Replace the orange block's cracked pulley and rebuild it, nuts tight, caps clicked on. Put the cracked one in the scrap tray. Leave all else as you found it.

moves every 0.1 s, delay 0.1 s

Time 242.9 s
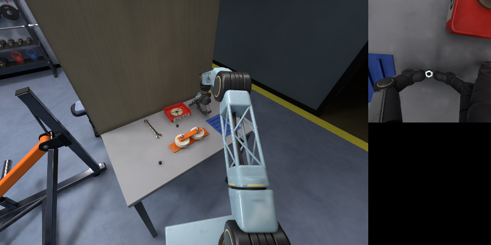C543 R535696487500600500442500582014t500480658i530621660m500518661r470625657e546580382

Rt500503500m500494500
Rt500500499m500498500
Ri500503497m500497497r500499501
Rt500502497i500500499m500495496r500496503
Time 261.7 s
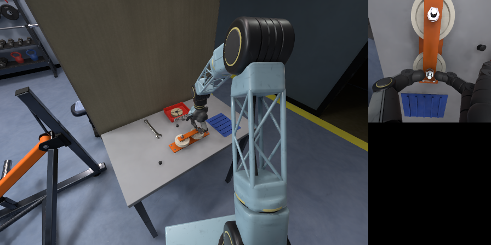C543 R522681426500600500444500583020t500477658i530623659m500521660r470624657e542532345

R499499501500501500500t500505499m500495500
hold
Rt500504500m500495500
Rt500498500m500495500
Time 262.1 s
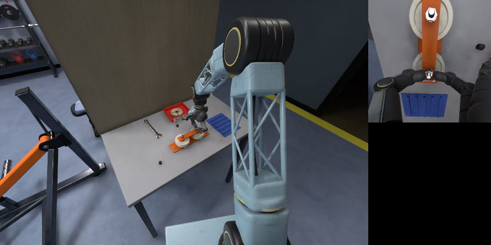C543 R521680427500600500445500583014t500480658i530622659m500517660r470624657e541532345

Rt500498500m500495500
Rm500495500
Rt500502499i500502498m500498498
Rt500504499i500499501m500497498r500497503
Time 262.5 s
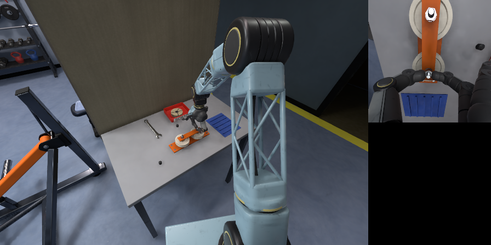C543 R521680427500600500445500583011t500479658i530622659m500514660r470624657e541532345

Ri500497502r500495504
Rt500504499i500496503m500495498r500494505
Ri500496503r500495504
Rt500504498i500492506m500493497r500492506
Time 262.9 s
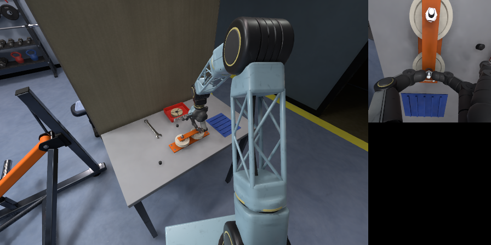C543 R521680427500600500445500583010t500481658i530618662m500514660r470619662e541532345

R500501500500503500500t500505498i500492506r500492506
R500501500500516500500i500492505m500492496r500492506
R501501500500531500500i500492505m500491496r500492505
R501501500500540500500t500506497i500492505r500493505
